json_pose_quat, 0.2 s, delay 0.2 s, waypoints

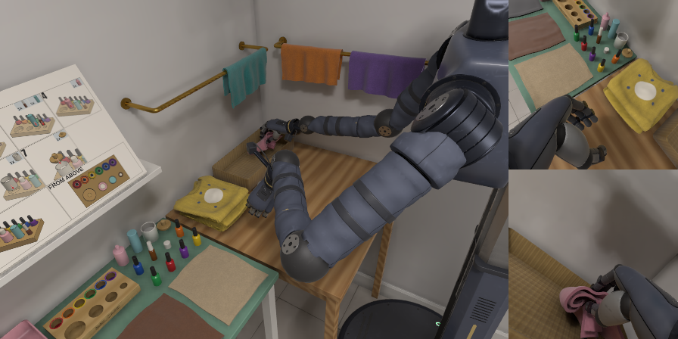R 727 -330 81, 52 -5 -85, 85 -8 53, 7, tips 15 42 123, 20 63 127, 3 63 125, -12 54 120, -28 56 110. L 528 92 154, 31 -65 -70, -36 -76 54, 40, tips 15 -19 124, 21 -74 125, 4 -75 126, -12 -75 122, -28 -77 109. Base. Camera 95 819 858, 43 -70 -58, -88 -47 -8
{"right": {"position": [0.727, -0.330, 0.081], "rotation": [0.203, 0.713, 0.646, 0.183], "gripper": 0.007, "thumb": [0.015, 0.042, 0.123], "index": [0.020, 0.063, 0.127], "middle": [0.003, 0.063, 0.125], "ring": [-0.012, 0.054, 0.120], "little": [-0.028, 0.056, 0.110]}, "left": {"position": [0.528, 0.092, 0.154], "rotation": [0.327, 0.913, -0.122, 0.212], "gripper": 0.040, "thumb": [0.015, -0.019, 0.124], "index": [0.021, -0.074, 0.125], "middle": [0.004, -0.075, 0.126], "ring": [-0.012, -0.075, 0.122], "little": [-0.028, -0.077, 0.109]}, "base": [0.000, 0.000, 0.000]}

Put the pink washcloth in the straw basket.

{"right": {"position": [0.716, -0.328, 0.077], "rotation": [0.192, 0.716, 0.648, 0.175], "gripper": 0.000, "thumb": [0.021, 0.078, 0.101], "index": [0.020, 0.033, 0.114], "middle": [0.005, 0.051, 0.120], "ring": [-0.012, 0.053, 0.119], "little": [-0.028, 0.056, 0.109]}, "left": {"position": [0.528, 0.091, 0.154]}}
